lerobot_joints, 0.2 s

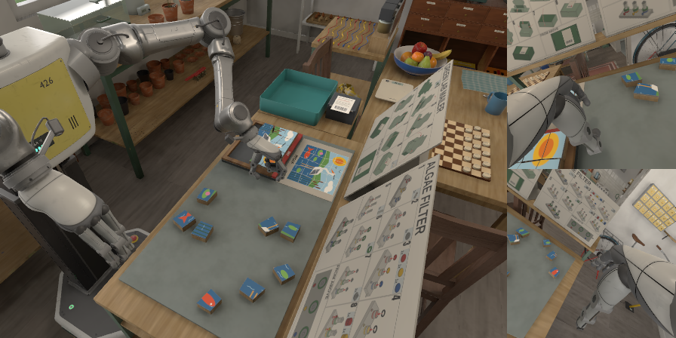R joints 72 66 -38 129 -108 102 -108, 486 -177 343, 0 0 -100, 100 0 0, 104, tips 9 -10 133, 25 112 135, 7 113 135, -11 113 131. L joints 51 81 -90 120 4 -42 121, 589 333 66, 16 -26 -95, -96 -26 -9, 34, tips 14 -16 125, 16 -85 126, 7 -47 80, -11 -43 71. Torso joints 773. Base. Camera 874 -339 835, -32 63 -70, 89 46 1
{"right_j1.pos": 72.4, "right_j2.pos": 65.7, "right_j3.pos": -37.7, "right_j4.pos": 129.4, "right_j5.pos": -107.7, "right_j6.pos": 101.6, "right_j7.pos": -108.2, "right_grip.pos": 100, "right_thumb_x.pos": 8.8, "right_thumb_y.pos": -10.0, "right_thumb_z.pos": 133.1, "right_index_x.pos": 24.9, "right_index_y.pos": 112.2, "right_index_z.pos": 134.9, "right_middle_x.pos": 6.5, "right_middle_y.pos": 112.7, "right_middle_z.pos": 135.3, "right_ring_x.pos": -11.4, "right_ring_y.pos": 113.1, "right_ring_z.pos": 131.3, "left_j1.pos": 50.5, "left_j2.pos": 80.8, "left_j3.pos": -90.3, "left_j4.pos": 120.0, "left_j5.pos": 4.4, "left_j6.pos": -41.8, "left_j7.pos": 121.3, "left_grip.pos": 33, "left_thumb_x.pos": 13.8, "left_thumb_y.pos": -16.2, "left_thumb_z.pos": 124.7, "left_index_x.pos": 15.9, "left_index_y.pos": -85.2, "left_index_z.pos": 125.7, "left_middle_x.pos": 6.9, "left_middle_y.pos": -47.3, "left_middle_z.pos": 80.2, "left_ring_x.pos": -10.7, "left_ring_y.pos": -43.4, "left_ring_z.pos": 71.1, "t1.pos": 773.1, "forward.pos": 0.0, "left.pos": 0.0, "turn_left.pos": 0.0}

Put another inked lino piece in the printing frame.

{"right_j1.pos": 72.4, "right_j2.pos": 65.8, "right_j3.pos": -37.7, "right_j4.pos": 129.4, "right_j5.pos": -107.7, "right_j6.pos": 101.6, "right_j7.pos": -108.2, "right_grip.pos": 100, "right_thumb_x.pos": 8.8, "right_thumb_y.pos": -9.9, "right_thumb_z.pos": 133.1, "right_index_x.pos": 24.9, "right_index_y.pos": 112.2, "right_index_z.pos": 134.9, "right_middle_x.pos": 6.5, "right_middle_y.pos": 112.7, "right_middle_z.pos": 135.4, "right_ring_x.pos": -11.4, "right_ring_y.pos": 113.0, "right_ring_z.pos": 131.4, "left_j1.pos": 54.8, "left_j2.pos": 78.4, "left_j3.pos": -92.3, "left_j4.pos": 116.6, "left_j5.pos": 9.1, "left_j6.pos": -33.9, "left_j7.pos": 112.8, "left_grip.pos": 33, "left_thumb_x.pos": 13.7, "left_thumb_y.pos": -16.5, "left_thumb_z.pos": 124.6, "left_index_x.pos": 15.8, "left_index_y.pos": -85.2, "left_index_z.pos": 125.7, "left_middle_x.pos": 6.9, "left_middle_y.pos": -47.5, "left_middle_z.pos": 79.6, "left_ring_x.pos": -10.7, "left_ring_y.pos": -43.5, "left_ring_z.pos": 71.0, "t1.pos": 773.1, "forward.pos": 0.1, "left.pos": -0.1, "turn_left.pos": 0.0}
